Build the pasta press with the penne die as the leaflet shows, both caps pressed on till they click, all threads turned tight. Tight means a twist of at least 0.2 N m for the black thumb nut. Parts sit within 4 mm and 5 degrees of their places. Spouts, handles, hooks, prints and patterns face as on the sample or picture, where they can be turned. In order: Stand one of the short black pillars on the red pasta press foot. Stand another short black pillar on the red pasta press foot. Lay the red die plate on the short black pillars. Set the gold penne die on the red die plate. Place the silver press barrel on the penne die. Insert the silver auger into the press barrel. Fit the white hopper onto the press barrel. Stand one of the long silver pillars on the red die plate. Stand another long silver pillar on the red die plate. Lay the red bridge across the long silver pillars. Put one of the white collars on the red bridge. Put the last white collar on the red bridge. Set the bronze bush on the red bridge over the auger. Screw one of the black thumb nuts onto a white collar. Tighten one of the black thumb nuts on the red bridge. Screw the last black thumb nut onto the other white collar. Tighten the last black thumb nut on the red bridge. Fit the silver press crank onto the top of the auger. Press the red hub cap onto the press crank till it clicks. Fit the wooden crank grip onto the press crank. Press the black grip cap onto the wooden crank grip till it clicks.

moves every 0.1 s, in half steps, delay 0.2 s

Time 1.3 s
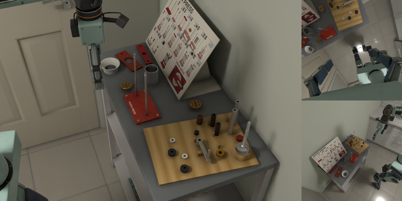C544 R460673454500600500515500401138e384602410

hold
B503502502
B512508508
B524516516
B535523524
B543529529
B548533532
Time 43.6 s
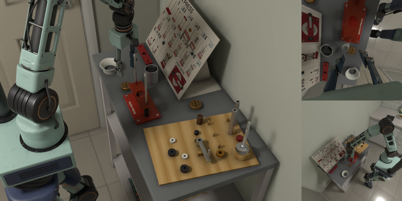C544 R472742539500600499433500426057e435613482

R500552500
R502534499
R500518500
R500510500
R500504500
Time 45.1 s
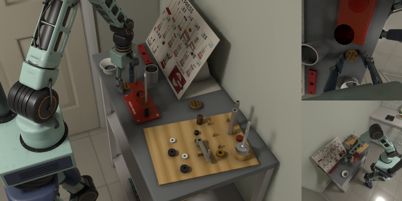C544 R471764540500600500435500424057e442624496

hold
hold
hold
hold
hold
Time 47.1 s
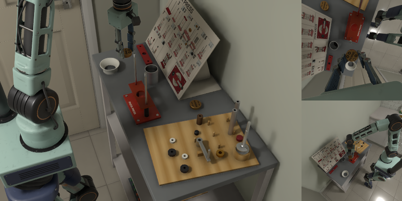C544 R474715535500600500437500422044e429607471

R540462433500488500500
R541508428500486500500
R538548437499488498500
R525580457497492499500
R515594476
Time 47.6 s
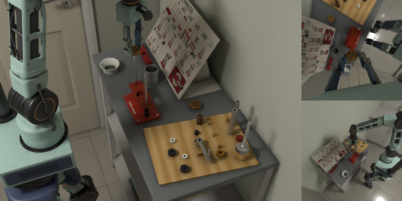C544 R483705520500600501446501416044e425604460

R511600483500496500500
R509598485
R506588487
R503574491499498498500
R502552496
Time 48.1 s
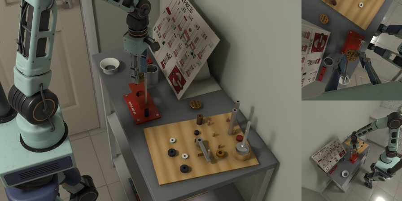C544 R486731513500600500449500414044e433607466

R502536499
R502518499502500499500
R499508498
R500502500
R500500500
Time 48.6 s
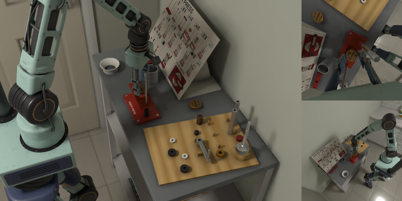C544 R487742512501600500450500413044e439610471

hold
hold
R500502500
R500506500
R498510501
R498510501
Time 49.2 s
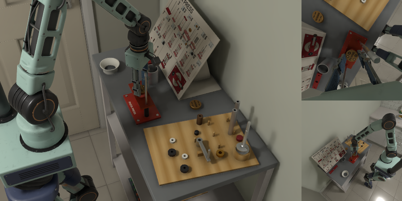C544 R487743512501600500450500413044e439610472

R500510500
R500510500
R500510500
R500506500
R500502500
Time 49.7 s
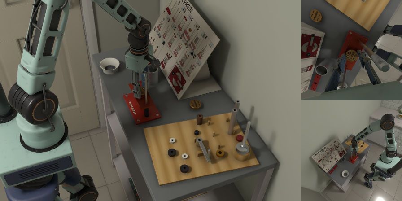C544 R487746512501600500450500413044e441611473

hold
hold
R500500500500500500511
hold
hold
hold
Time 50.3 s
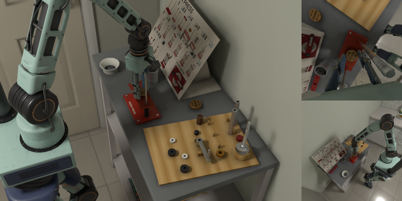C544 R487747512500600500450501414045e441612474

hold
hold
R500482500
R501460502500500500516
R503434512500502500500
R505416523
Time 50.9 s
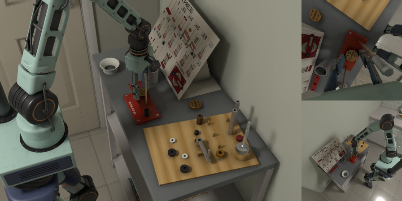C544 R487746512500600500450501414055e440611473

R508410533498504501500
R510410541498506501500
R512410547498506501500
R513410549500506500500
R515414555500508500500
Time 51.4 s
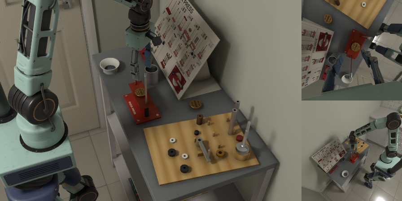C544 R489724519500600500447500415071e433608468

R515430559501508502500
R517486566501508502500
R518540567500508500500
R516580557500506500500
R511594543500504500500
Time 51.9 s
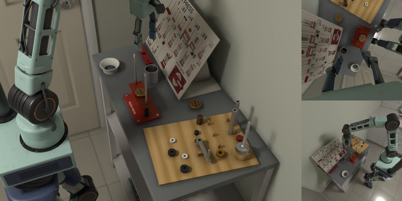C544 R493705534500600500441500419071e435609473

R509596535500504500500
R509596535502506499500
R508588531
R505572523502504499500
R503552515
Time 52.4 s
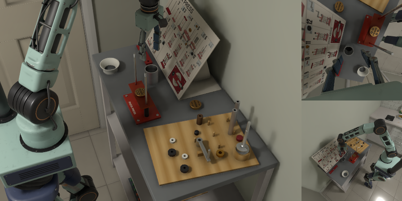C544 R496729547499600499437499422071e445620488

R501536509
R502520503
R500510500
hold
R500500500
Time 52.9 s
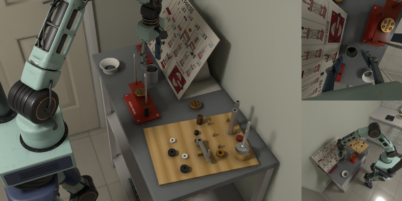C544 R497743550500600500436500423071e449626494

hold
hold
R500514500
R500530500
R500540500
R500540500
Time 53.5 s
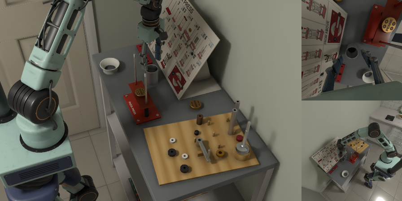C544 R497744550500600500436500423071e449626494

R500532500
R500524500
hold
R500504500
hold
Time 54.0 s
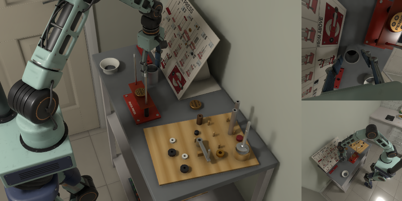C544 R497753550500600500436500423071e451630497

R500500500500500500472
hold
hold
hold
hold
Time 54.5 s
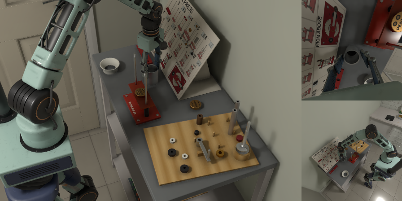C544 R497754550500600500436500423059e451630497

hold
hold
hold
R500480500
R500456500
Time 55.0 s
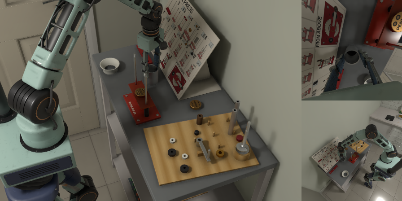C544 R497754550500600500436500423054e451630497

R499424496
R498402489
R495390477
R491394468
R488396460
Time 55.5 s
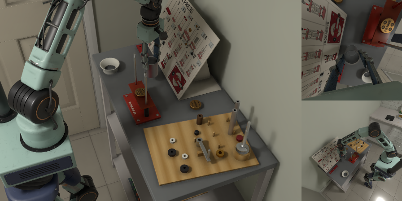C544 R497740549500600500436500423054e447624492

R489398457
R489400457
R489400457
R488400453
R486408447
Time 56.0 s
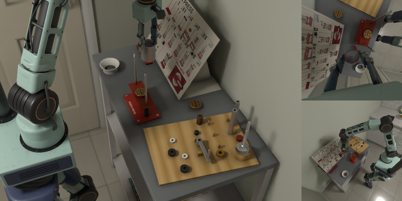C544 R494712539500600500436500423054e438612477

R484440432
R481480419
R483536430
R489580454
R493602471
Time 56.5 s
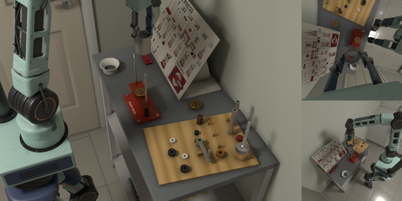C544 R489693522500600501436500423054e427605462

R493604478
R494594480
R496578486
R497560492
R498542497
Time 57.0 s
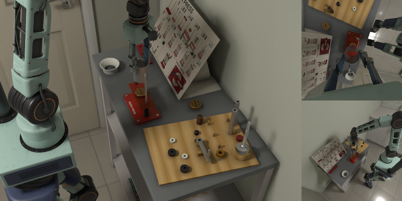C544 R487719513500600500436500423054e429605463

R500520500
R500508500
R500502500
hold
hold
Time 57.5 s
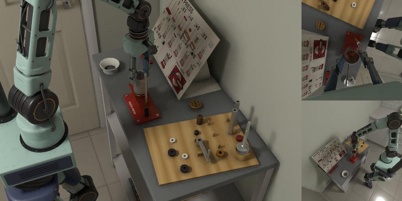C544 R487729512500600500436500423054e433607467

hold
R500498500
R500504500
R500508500
R500510500
R499510498
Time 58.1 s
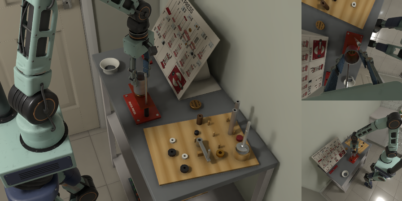C544 R487731512500600500436500423054e433607467

R499510498
R500508500
R500508500
R500510500
R499508498
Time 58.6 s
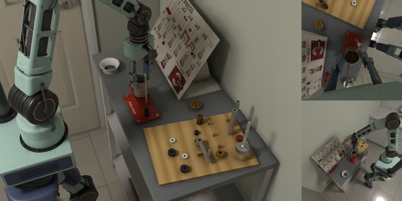C544 R487734512500600500436500423054e434608468

R497504499
hold
hold
R500498500500500500510
R500500500
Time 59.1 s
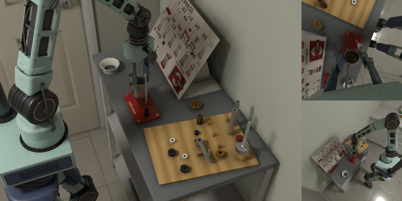C544 R487735512500600500436500423054e435608469

hold
hold
hold
hold
R500482500
R502458499500500500461
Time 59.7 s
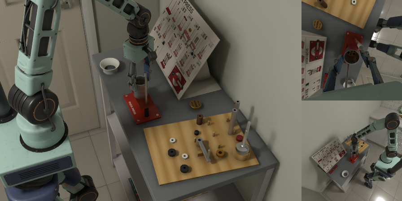C544 R487735512500600500436500423064e435608469

R505430497
R508412495
R513400491
R522402483498498501500
R542420470497496499500
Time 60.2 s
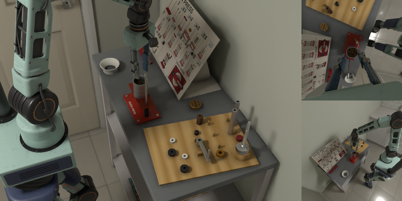C544 R488719511500600500436500423035e430606463

R561446458496496498500
R577474447497496495500
R586498441497496495500
R587510440495496496500
R589512439496496493500
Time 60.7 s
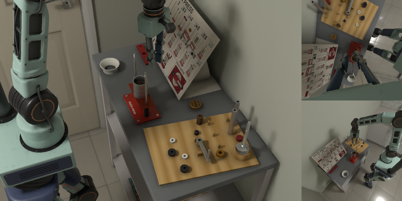C544 R503703501503600498438500421025e429605458

R586512441496496493500
R586512438496494493500
R587514440496494493500
R587512440496496493500
R587510440497496492500
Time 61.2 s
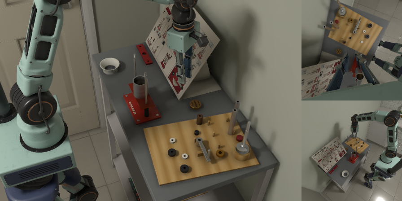C544 R527706484507600495442500418025e441608462

R587512440497496492500
R587512440496496493500
R587512440496494493500
R586512441497494495500
R583512441497496495500
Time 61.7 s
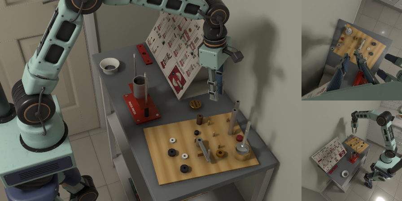C544 R551710467512599492446500416025e456615462

R577512447497496492500
R564512455497496492500
R546514468
R528516481
R513514494
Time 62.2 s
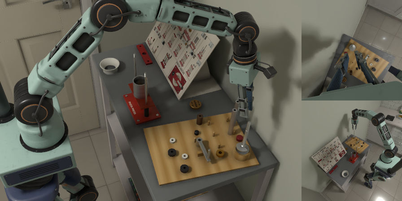C544 R571713452516598490449500414025e472626459

R504508499
R500504500
hold
hold
hold
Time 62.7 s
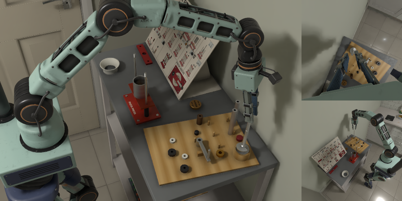C544 R573716451517598490449500414025e475629458

R500516500499500498500
R500534500
R500544500
R500546500
R500538500
R500526500
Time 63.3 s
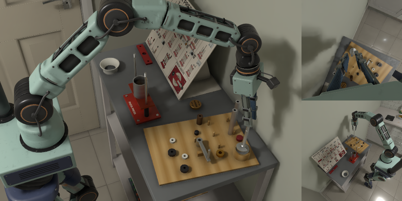C544 R573722451518598489449500414025e476630459

R500514500
R500506500
hold
R500500500500500500475
hold
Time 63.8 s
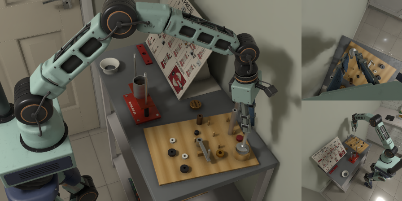C544 R573728451518598489449500414025e477632459

hold
hold
hold
hold
hold
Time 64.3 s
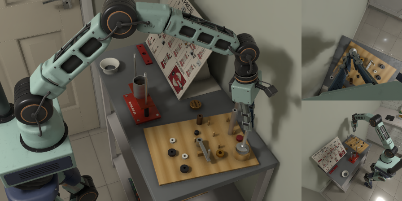C544 R574728451518598489449500414008e477632459

hold
R500480500
R498454501
R495426503
R488408508
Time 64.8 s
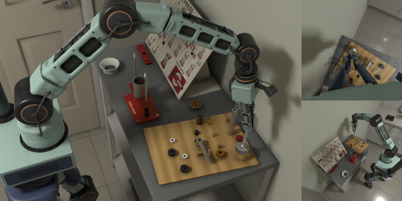C544 R574727451518598489449500414008e477631459

R465414523500502500500
R444424539
R426440551498504501500
R421452554499506503500
R419456556
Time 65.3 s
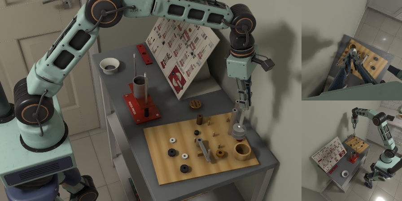C544 R566705456519598489449501414008e466622460

R418454557501504502500
R416454558501504502500
R418454557499504503500
R419454558499506503500
R419454558
